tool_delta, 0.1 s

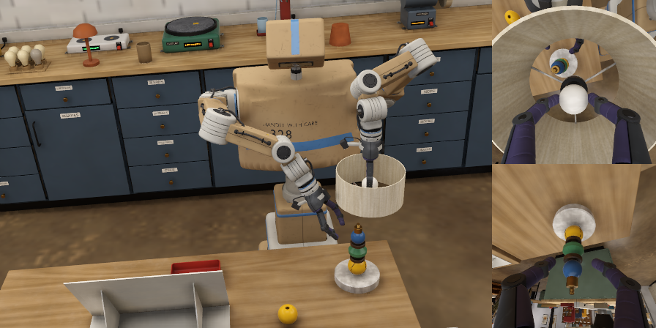R 201 1143 1530, 52 83 -21, 37 0 93, 56, tips 0 -37 146, 0 36 146. L 296 998 1555, 0 100 -1, 17 1 99, 40, tips 0 28 146, 0 -29 147. Base. Camera 1328, -4 51 86, 100 7 0

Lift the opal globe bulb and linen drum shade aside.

R480500509500499500501t500500500i500500500 L473547498499500510485t500483495i500526491 B500500500
